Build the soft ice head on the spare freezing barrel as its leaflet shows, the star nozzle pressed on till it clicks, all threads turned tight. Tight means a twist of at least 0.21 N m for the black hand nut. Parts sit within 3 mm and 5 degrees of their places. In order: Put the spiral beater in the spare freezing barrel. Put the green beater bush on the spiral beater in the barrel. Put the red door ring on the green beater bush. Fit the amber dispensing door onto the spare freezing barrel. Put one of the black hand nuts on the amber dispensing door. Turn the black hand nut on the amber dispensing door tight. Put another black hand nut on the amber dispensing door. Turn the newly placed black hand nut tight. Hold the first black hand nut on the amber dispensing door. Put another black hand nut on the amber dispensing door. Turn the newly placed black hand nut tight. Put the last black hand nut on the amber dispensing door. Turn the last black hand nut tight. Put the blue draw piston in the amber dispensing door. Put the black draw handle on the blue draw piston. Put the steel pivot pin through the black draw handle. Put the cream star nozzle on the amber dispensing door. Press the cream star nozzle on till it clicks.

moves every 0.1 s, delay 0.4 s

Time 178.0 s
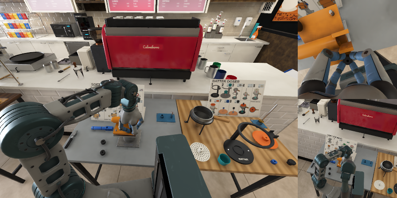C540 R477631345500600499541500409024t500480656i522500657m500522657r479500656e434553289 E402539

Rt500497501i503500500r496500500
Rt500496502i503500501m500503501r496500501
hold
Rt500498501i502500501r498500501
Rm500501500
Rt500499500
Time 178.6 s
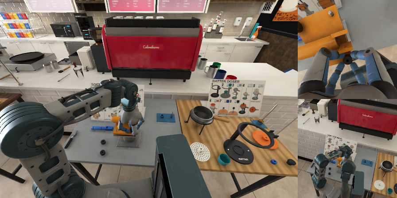C540 R477631345500600500540500408034t500474656i527500657m500527657r474500656e434553289 E402539

R500492500t500496500i504500500m500504500r496500500
R500478500t500496500
R495470495503494498500
R486472486508482494500
R477480479510471491500
R472490479509464491500
R471500482505461492500
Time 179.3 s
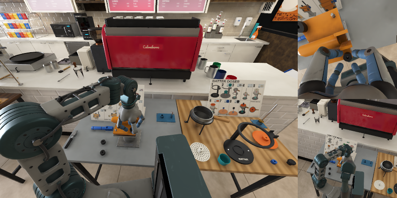C540 R477625345500600500540500409044t500468657i531500657m500531658r469500657e433553288 E402539

R472507485502459492500e490501459
R473512486501459493500
R474515487500459494500
R475518489499459494500e494501479
R476521490498459493500e496501484
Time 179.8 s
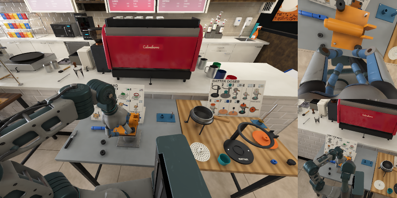C540 R464619336509598518585502447046t500468657i532500657m500532658r468500657e421551265 E402539

R477522491498460493500e501501487
R477524492498459494500e506500489
R477526493498459495500
R478527495498459495500
R478528497499459494500
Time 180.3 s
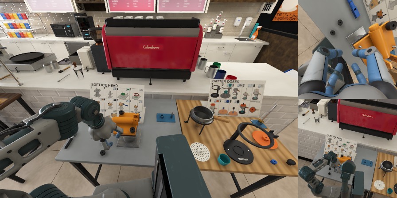C540 R451629330506597522597490521046t500468657i532500657m500532658r468500657e418552251 E402539

R478529499500460495500
R479529502500463495500
R481527505500467496500
R484525507500474497500
R488522508501482498500
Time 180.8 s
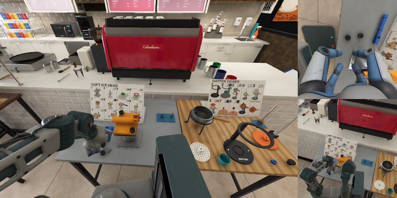C540 R438643327499598521555483582046t500468657i532500657m500532658r468500657e422552248 E402539

R492516506501490499500
hold
R500501501
R501500500500500500500
hold
